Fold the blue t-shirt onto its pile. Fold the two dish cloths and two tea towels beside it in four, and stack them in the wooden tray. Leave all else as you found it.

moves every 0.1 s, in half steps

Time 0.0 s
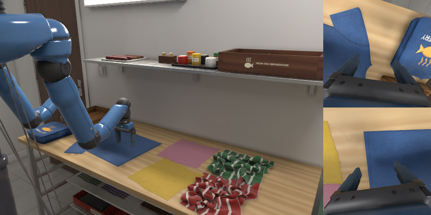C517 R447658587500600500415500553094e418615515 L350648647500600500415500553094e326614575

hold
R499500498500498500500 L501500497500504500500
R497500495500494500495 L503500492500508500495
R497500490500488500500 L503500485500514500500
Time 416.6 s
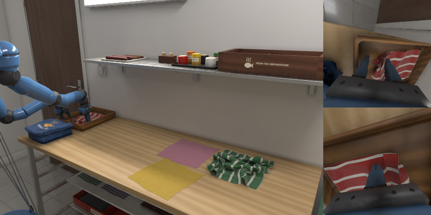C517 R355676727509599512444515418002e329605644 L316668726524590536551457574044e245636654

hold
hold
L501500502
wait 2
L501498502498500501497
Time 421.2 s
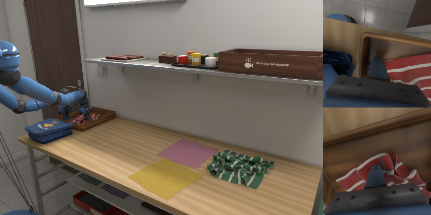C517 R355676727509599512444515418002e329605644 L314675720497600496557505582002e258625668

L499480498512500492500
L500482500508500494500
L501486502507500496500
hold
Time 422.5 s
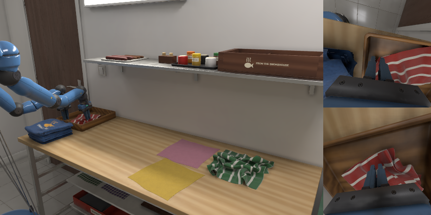C517 R355669726509599513444516418009e328609641 L314667721503600505557494582013e256628665

R493464483 L504486512504500498500
R493474481498500501505 L506492512504500498507
R491480473496500505500 L508494516
R489482465494500505505 L510494520502500499506
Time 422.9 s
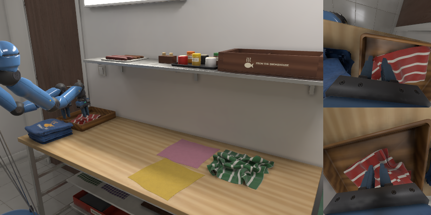C517 R353661721509599512444514418019e327613638 L315664724505600507556492582026e257626667

R487486457493500504500 L514496522
R487486453495500503505 L516498526502500499507
R485488445495500503500 L518496531
R483490441493500504504 L519498533502500499505
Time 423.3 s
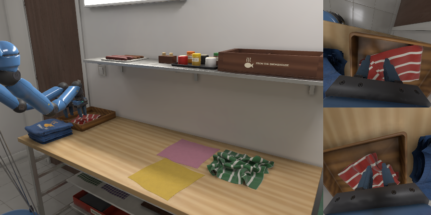C517 R350658711506600507444510418029e325620632 L319663730505600508556491582039e260622671

R483494446494500505500 L518498531504500498500
R487498453496500505500 L516498527
R490498463496500502500 L514498522
R492498472 L510500515
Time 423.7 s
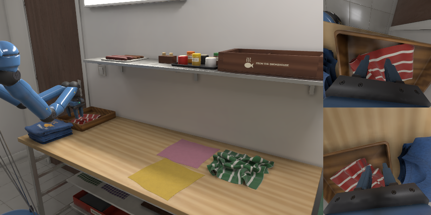C517 R347657700504600504444506418033e324625625 L323663736506599509556489582044e263617675

R494500485498500501500 L504500507
hold
L500498500
hold
hold
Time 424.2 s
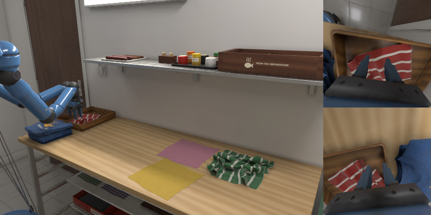C517 R346657698503600504444505418033e324626624 L323663737506599509556489582044e264616676

R501500493
R503502485502500499497
R506504477504498498500
R508506471504498498500
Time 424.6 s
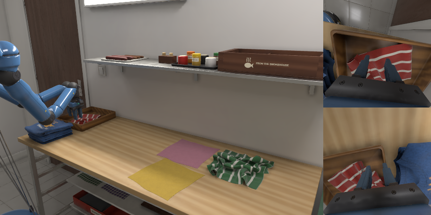C517 R347657696504600505444506417033e323628621 L323663737506599509556489582044e264616676

R508508467503498496500
R508510467504498495500
R506514472505498497492
R504516482504498498500
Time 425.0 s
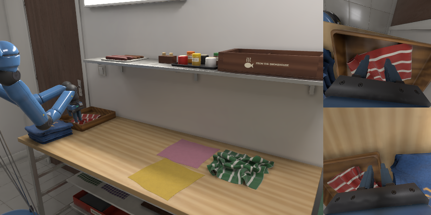C517 R348660689506599509446511417022e322633614 L323663737506599509556489582044e264616676

R503518492500500500500
R499520498496500502500
R499524498495500503500
R500526500495500503500
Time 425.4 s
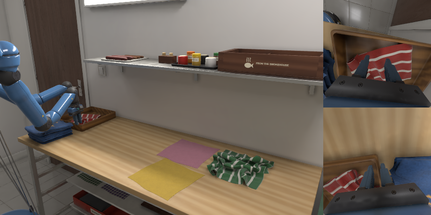C517 R349664688505600507446509416022e322633612 L323663737506599509556489582044e264616676

R500524500495500503500
R500520500
R500514500498500501500
R500510500
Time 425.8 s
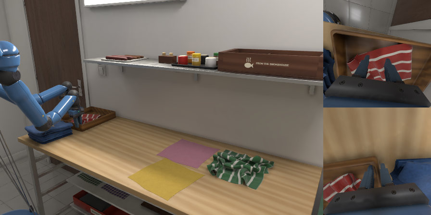C517 R349669688504600504446505416022e322633613 L323663737506599509556489582044e264616676

R500506500
hold
hold
R500498500500500500478
hold
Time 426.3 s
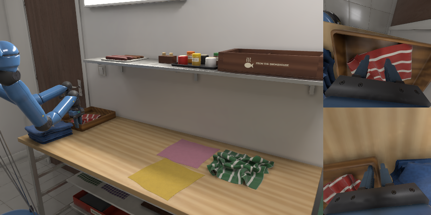C517 R349670688504600504446505416022e322633612 L323663737506599509556489582044e264616676

hold
hold
hold
hold
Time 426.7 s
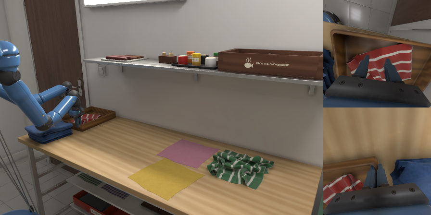C517 R349670688503600502446504416008e323633613 L323663737506599509556489582044e264616676

R500500500502500499500
R502500504
R501500506
R504500512505502497500
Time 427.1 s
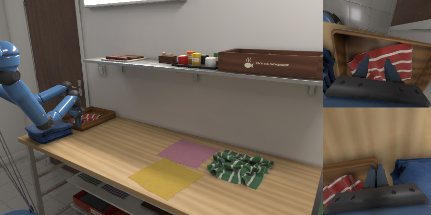C517 R349670688502600501446502416008e323632614 L323663737506599509556489582044e264616676

R506500515
R507500519505504497500
R506500520
R506500520
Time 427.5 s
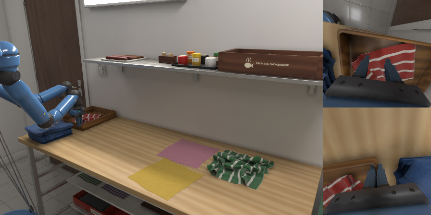C517 R350670691503600500445502417008e324631617 L323663737506599509556489582044e264616676

R506500517508504498500
R506500515
R505500513506504499512
hold
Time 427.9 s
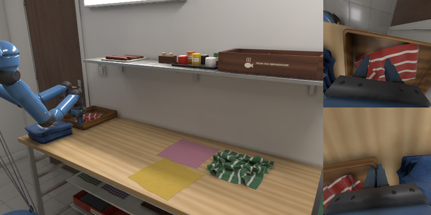C517 R351670693503600501444502417009e325629619 L323663737506599509556489582044e264616676

hold
hold
R500496500
R499482498505500497500
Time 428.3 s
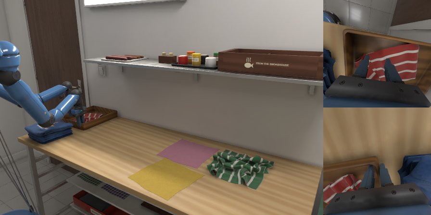C517 R351669694503600504443505418020e324630618 L323663737506599509556489582044e264616676

R501466497508500494504
R507452496513500491500
R512450494517500489500
R510468493510500493500
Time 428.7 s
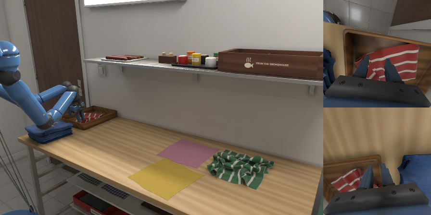C517 R353660693510599514444517419024e323632615 L323663737506599509556489582044e264616676

R504488498503500496500
hold
R500502500
hold
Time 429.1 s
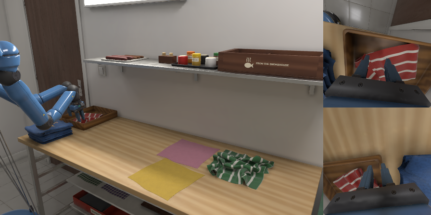C517 R353659693511598514444518419024e323632615 L323663737506599509556489582044e264616676

L501504502500496500500
L503510505498490501497
L504516507496484502500
L506520511494478501500
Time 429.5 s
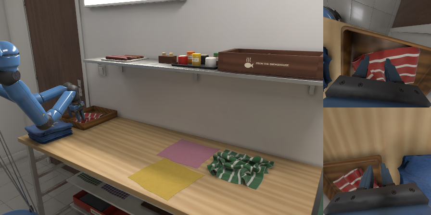C517 R353659693511598514444518419024e323632614 L324666738504600508548491587043e265614677

L508526512492472502500
L508526512493468504494
L505524509493468504500
L503520505493470504500
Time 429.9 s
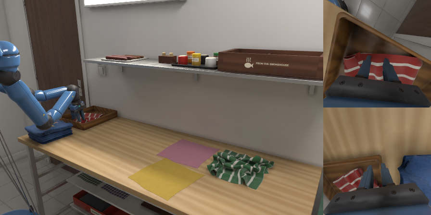C517 R353659693511598514444518419024e323632614 L325672741500600502526498596035e269607682

L501516502495476503500
L500514500496486500500
L500514500
L500510500
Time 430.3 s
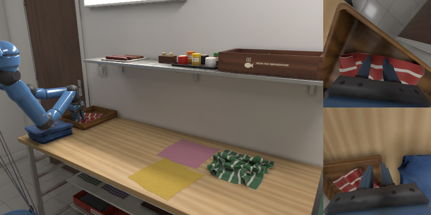C517 R353659693511598514444518419024e323632614 L326675741500600499517501598035e271601685

L500506500
L499506498500500500497
L499506498
L500506500
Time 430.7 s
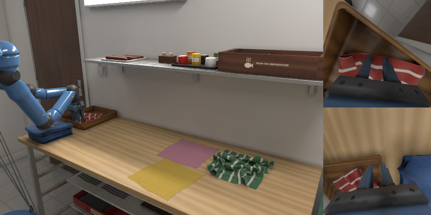C517 R353659692511598514444518419024e323632614 L326676741500600499517501598033e271601685

L500506500500500500490
hold
L498506496500500500509
hold
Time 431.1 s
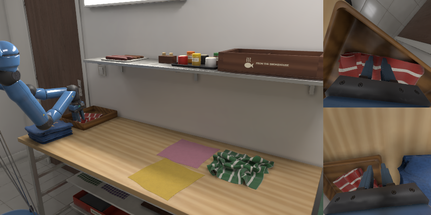C517 R353659693511598514444518419024e323632614 L326676741500600500517500599025e271601685

hold
hold
L499506498
hold
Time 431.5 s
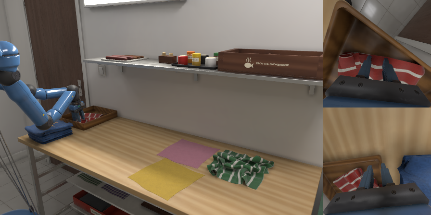C517 R353659692511598514444518419024e323632614 L326676741500600500517500599034e271602685

hold
hold
L499506498498500501494
hold
hold
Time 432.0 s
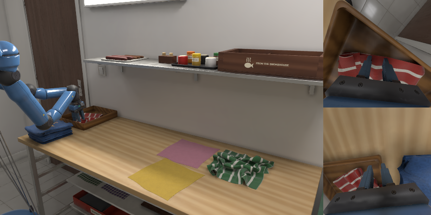C517 R353659692511598514444518419024e323632614 L326676741500600500517500599028e271601685

hold
L499506498500500500494
hold
hold
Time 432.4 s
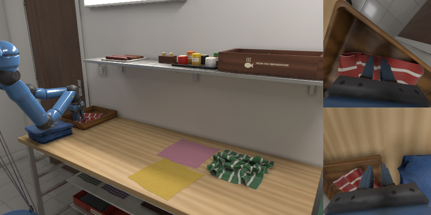C517 R353659692511598514444518419024e323632614 L326676741500600500517500599022e271601685

L498506496498502501494
hold
hold
L497506499500500500494
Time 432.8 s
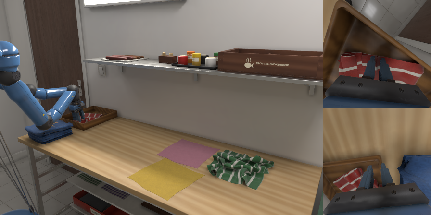C517 R353659693511598514444518419024e323632614 L326676741500600500517500598017e272601685

hold
hold
L498508496499500503496
hold
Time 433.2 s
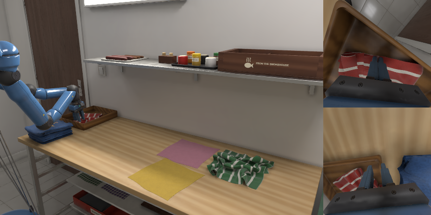C517 R353659692511598514444518419024e323632614 L326676741500600500517500599005e272600685

L499506498500500500503
hold
L496508497500500500495
hold
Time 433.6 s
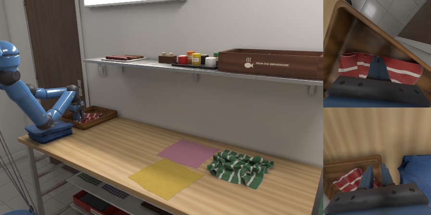C517 R353659692511598514444518419024e323632614 L326676741500600500517500599005e271601685

hold
hold
hold
hold
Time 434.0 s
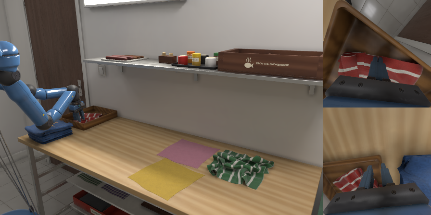C517 R353659692511598514444518419024e323632614 L326676741500600500517500599003e271602685

hold
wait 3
R503492496502500499500 L499494498502502499500
R505484488505498497503 L501478497505504497500
R510476479509496495500 L501456497511506494500
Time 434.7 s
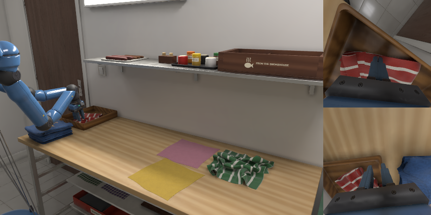C517 R354657691512598517445521419024e323633613 L326672741502600503519496598003e270605683

R513466473512496492505 L500438496514508493500
R514462466513494491500 L501422493518510491500
R514466461515494490500 L502412495521510489500
R516476460516500492500 L502410495523512488500
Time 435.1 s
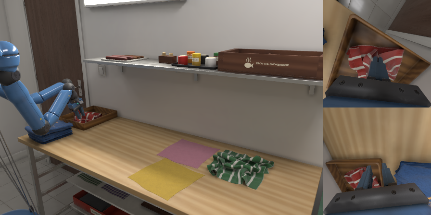C517 R357649683518594528450533420029e322637606 L326655740510598517525480595003e265615676

R514486461516508496504 L502414495524512490500
R514492461517512498500 L503418496527512491500
R516494460515514499500 L503420496529512492500
R516494460515514499500 L501422493529512492500
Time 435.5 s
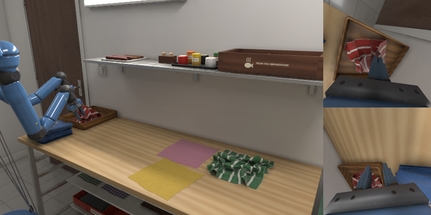C517 R360647675523590538444544430033e319640595 L327636739520591536531459586003e263620671

R514494461518514500503 L501422493529510492500
R511496460518512500500 L501424493528510492500
R510496463515512499500 L501424493528512492500
R508496464515514499500 L500426491528512490500
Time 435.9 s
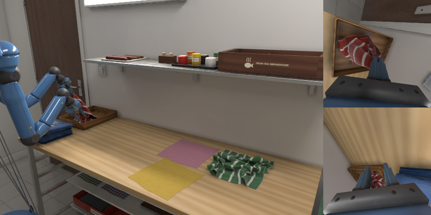C517 R363646666527584547438552442036e315643583 L327619737529580552535440572003e262623667

R506496468515514499503 L500426491528512490500
R502494470517514498500 L499422489529512492500
R497494472517514498500 L496422488529510492500
R493496477516512501500 L494422488529508492500
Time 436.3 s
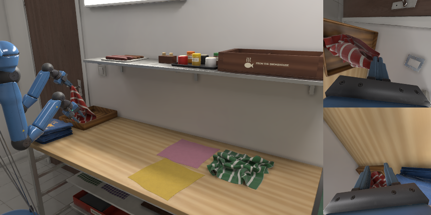C517 R363645660533578553433559455039e309644572 L326604735539566564536425556003e262625664

R490494480517512502503 L490420485530508493500
R486494482517512502500 L489418483530506493500
R483496484517510502500 L487418480530504493500
R479496486519510502500 L484418477532504492500
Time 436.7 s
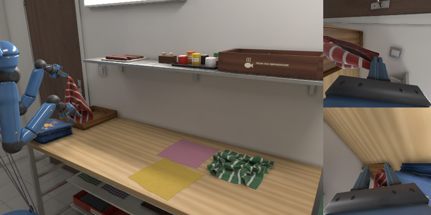C517 R360644656537570561428563470042e303643562 L323584730546545577533412533003e263625662

R477494487520512503500 L482418473532504492500
R476494488518512504500 L480416470532504492500
R475496491517510502503 L478418471530504493500
R475496495515508503500 L480428474526504493500
